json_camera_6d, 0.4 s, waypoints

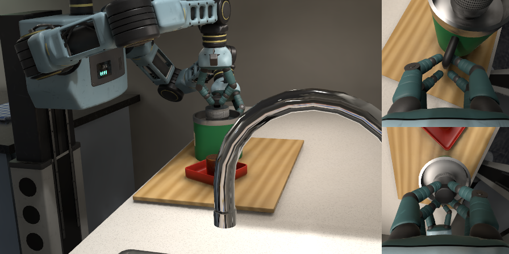R 65 -71 1383, 4 96 27, -100 2 8, 10, tips 19 -14 129, 19 12 130, -19 12 130, -19 -15 130. L 104 -10 1507, 6 91 -42, -100 5 -2, 7, tips 18 11 131, 19 -12 131, -19 -12 131, -19 12 131. Camera 473, -4 -96 -27
{"right": {"position": [0.065, -0.071, 1.383], "rotation": [-0.070, 0.273, -0.959, -0.997, 0.023, 0.079], "gripper": 0.010, "thumb": [0.019, -0.014, 0.129], "index": [0.019, 0.012, 0.130], "middle": [-0.019, 0.012, 0.130], "ring": [-0.019, -0.015, 0.130]}, "left": {"position": [0.104, -0.010, 1.507], "rotation": [-0.005, -0.418, -0.908, -0.998, 0.054, -0.019], "gripper": 0.007, "thumb": [0.018, 0.011, 0.131], "index": [0.019, -0.012, 0.131], "middle": [-0.019, -0.012, 0.131], "ring": [-0.019, 0.012, 0.131]}}

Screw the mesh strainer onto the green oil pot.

{"right": {"position": [0.066, -0.068, 1.384], "rotation": [-0.882, 0.167, -0.441, -0.469, -0.217, 0.856], "gripper": 0.000, "thumb": [0.018, 0.003, 0.121], "index": [0.021, -0.017, 0.112], "middle": [-0.017, -0.017, 0.113], "ring": [-0.017, 0.015, 0.112]}, "left": {"position": [0.104, -0.010, 1.507], "rotation": [-0.005, -0.418, -0.909, -0.998, 0.053, -0.019], "gripper": 0.007, "thumb": [0.018, 0.011, 0.131], "index": [0.019, -0.012, 0.131], "middle": [-0.019, -0.012, 0.131], "ring": [-0.019, 0.011, 0.131]}}
